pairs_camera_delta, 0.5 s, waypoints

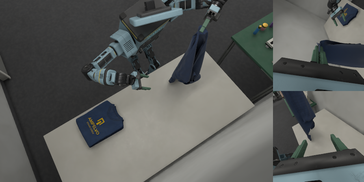R 77 -57 1282, 84 10 53, 12 92 -36, 80. L 354 -329 1020, -48 87 13, 15 -6 99, 3. Base. Camera 1623, -5 -36 -93

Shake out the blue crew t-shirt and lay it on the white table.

R: position x=+0 y=+0 z=+0 | L: position x=-2 y=+3 z=+3 rotation rx=-2.2 ry=+7.6 rz=+1.4 grip=-3
